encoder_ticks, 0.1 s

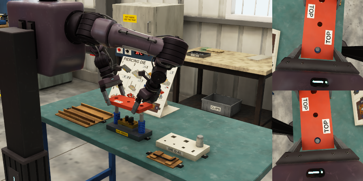R joints 61 68 -85 110 -54 4 -143, 403 -195 149, 1 48 -88, 100 -2 0, 100. L joints 55 32 -77 102 -63 -17 -125, 406 -31 149, -1 -46 -89, -100 1 0, 100. Torso joints 907. Base. Camera -761 -1142 724, 73 61 -31, 64 -76 0
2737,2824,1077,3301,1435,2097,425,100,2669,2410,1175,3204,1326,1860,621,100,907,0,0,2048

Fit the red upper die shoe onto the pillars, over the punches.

2726,2822,1071,3288,1444,2095,413,90,2654,2409,1167,3195,1353,1854,597,90,908,0,0,2048
